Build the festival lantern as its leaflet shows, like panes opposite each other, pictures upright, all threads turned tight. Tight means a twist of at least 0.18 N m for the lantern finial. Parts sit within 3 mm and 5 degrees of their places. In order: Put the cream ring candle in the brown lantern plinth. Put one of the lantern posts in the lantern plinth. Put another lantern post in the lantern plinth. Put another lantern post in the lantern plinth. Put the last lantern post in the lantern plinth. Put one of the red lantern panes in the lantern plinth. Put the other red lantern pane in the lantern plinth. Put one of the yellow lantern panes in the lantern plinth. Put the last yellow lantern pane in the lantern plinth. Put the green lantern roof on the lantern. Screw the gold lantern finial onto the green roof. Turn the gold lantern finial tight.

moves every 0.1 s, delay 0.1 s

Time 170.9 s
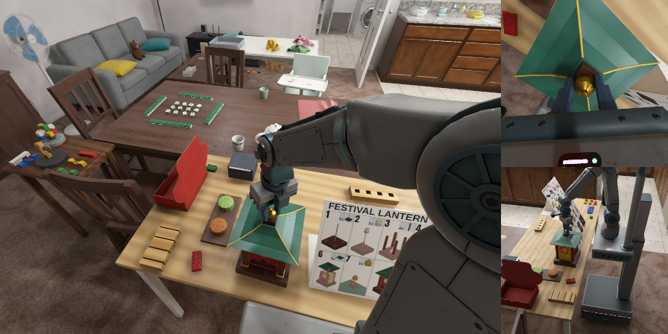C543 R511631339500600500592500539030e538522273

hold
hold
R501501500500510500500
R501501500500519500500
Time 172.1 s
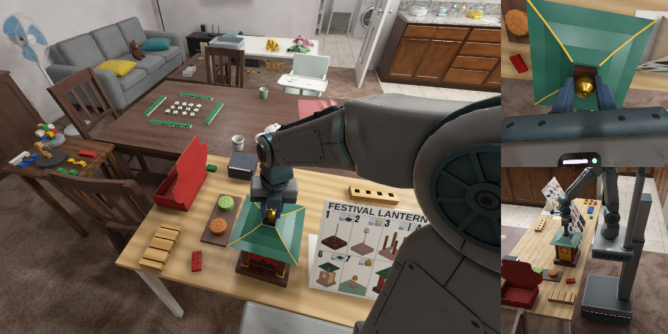C543 R511631340500600500600500490029e538522273

R500500500500527500500
R500500500500525500500
R500500500500519500500
R499500500500510500500
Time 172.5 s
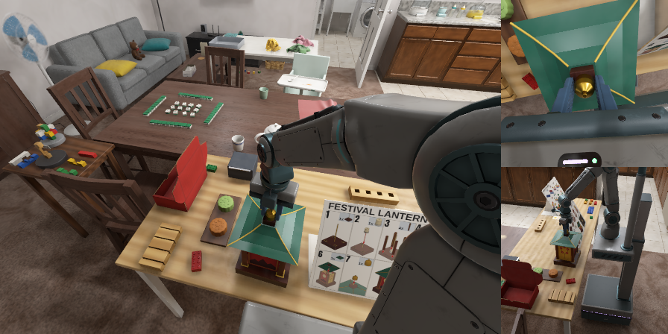C543 R512631340500600500591500458029e538522273

R499500500500504500500
hold
hold
R499500500500500500531
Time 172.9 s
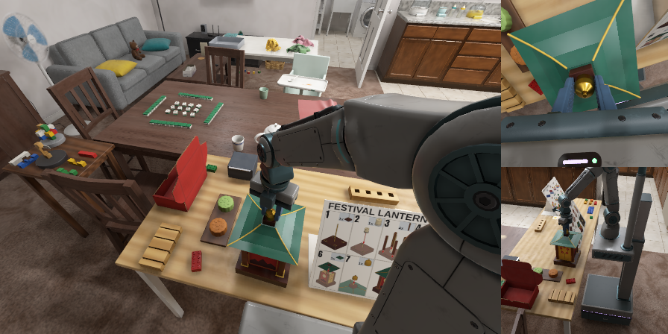C543 R511631340500600500588500452029e537522273

hold
hold
hold
R501498500
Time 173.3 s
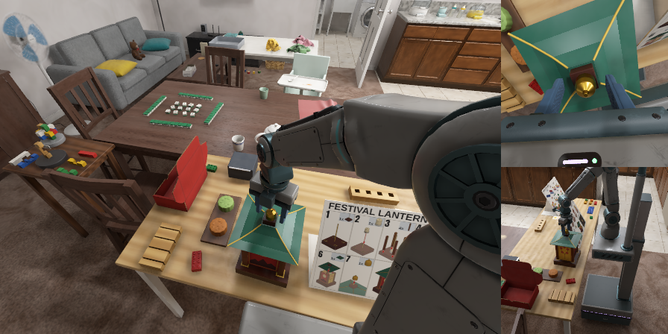C543 R511631340500600500588500452060e538522273

R500489500
R500479500
R500470500
R501465500
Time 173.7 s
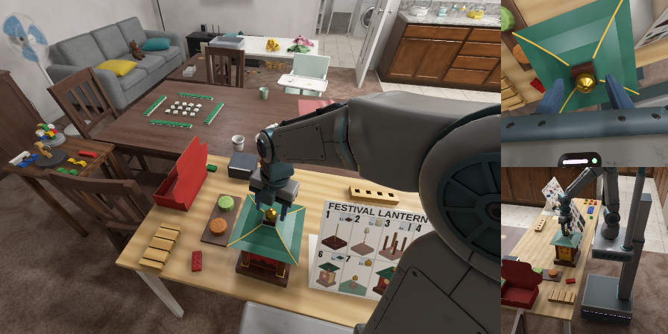C543 R511625340500600500588500452060e538521268

R500463500
R500464500
R500470500
R501478500
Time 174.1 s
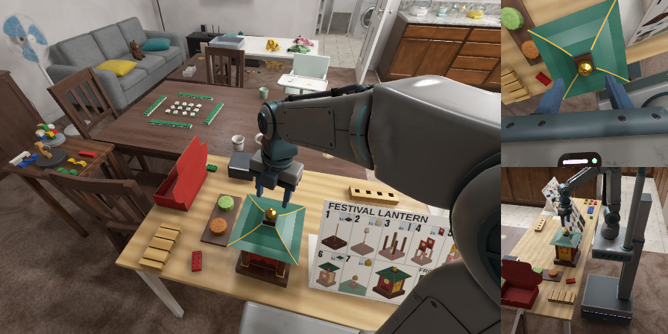C543 R511610340500600500588500452060e538520262

R500489500
R500496500
hold
hold
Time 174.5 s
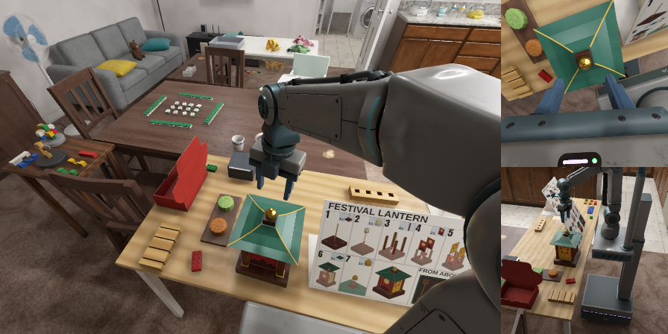C543 R511606340500600500588500452060e538520261

hold
hold
hold
hold
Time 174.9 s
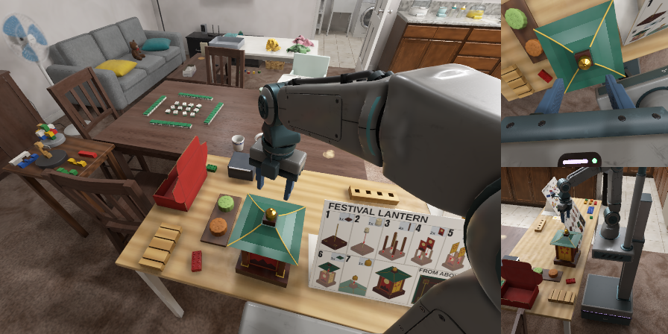C543 R511606340500600500588500452060e538520261

hold
hold
hold
hold
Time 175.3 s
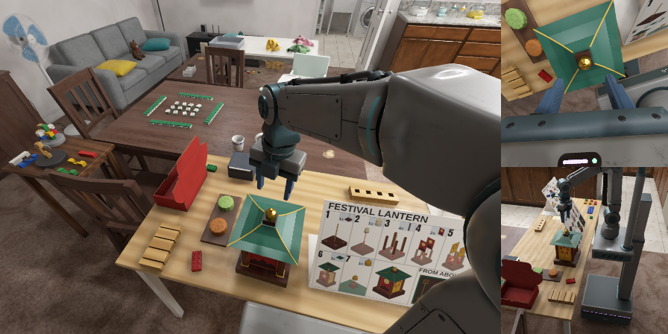C543 R511606340500600500588500452060e538520261

done
